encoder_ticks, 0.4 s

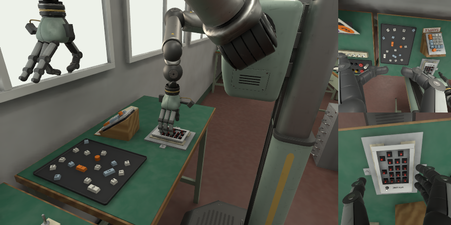R joints 98 2 -111 120 -68 -3 116, 328 24 63, 0 -1 -100, 1 100 -1, 112, tips 0 -76 144, 23 54 146, 0 54 146, -23 54 146. L joints -37 141 42 94 -79 37 -139, 541 338 332, 0 0 -100, 0 -100 0, 25, tips 0 22 129, 23 -101 131, 0 -20 130, -23 -103 129. Torso joints 708. Base. Camera 51 759 479, 33 -85 -41, -93 -38 3
3166,2072,784,3410,1272,2017,3367,112,0,-76,144,23,54,146,0,54,146,-23,54,146,1623,3651,2526,3114,1152,2473,470,25,0,22,129,23,-101,131,0,-20,130,-23,-103,129,708,0,0,2048

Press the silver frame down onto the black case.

3167,2072,785,3410,1272,2018,3367,100,0,-71,144,23,47,146,0,47,146,-23,47,146,1623,3650,2526,3114,1152,2473,470,24,0,22,129,23,-103,129,0,-20,131,-23,-103,129,708,0,0,2048
